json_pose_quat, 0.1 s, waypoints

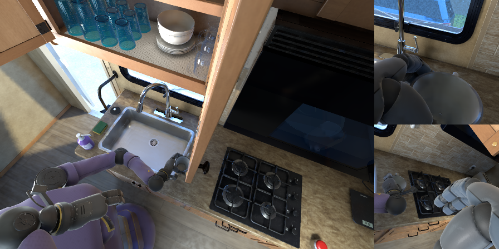R 283 45 600, 0 0 -100, 100 0 0, 83, tips 17 -11 104, 26 92 107, 7 92 107. L 599 168 244, 73 -16 -67, -20 -98 1, 79, tips 15 6 105, 26 -89 106, 7 -89 106. Camera 454 -79 1165, 26 44 -86, 92 -39 7
{"right": {"position": [0.283, 0.045, 0.600], "rotation": [0.001, -0.707, -0.707, 0.001], "gripper": 0.083, "thumb": [0.017, -0.011, 0.104], "index": [0.026, 0.092, 0.107], "middle": [0.007, 0.092, 0.107]}, "left": {"position": [0.599, 0.168, 0.244], "rotation": [0.047, 0.909, -0.090, 0.405], "gripper": 0.079, "thumb": [0.015, 0.006, 0.105], "index": [0.026, -0.089, 0.106], "middle": [0.007, -0.089, 0.106]}}

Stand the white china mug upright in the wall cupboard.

{"right": {"rotation": [0.000, -0.707, -0.707, 0.001]}, "left": {"position": [0.575, 0.216, 0.300], "rotation": [0.038, 0.909, -0.075, 0.408], "gripper": 0.064, "thumb": [0.020, -0.019, 0.107], "index": [0.026, -0.069, 0.107], "middle": [0.007, -0.076, 0.107]}}
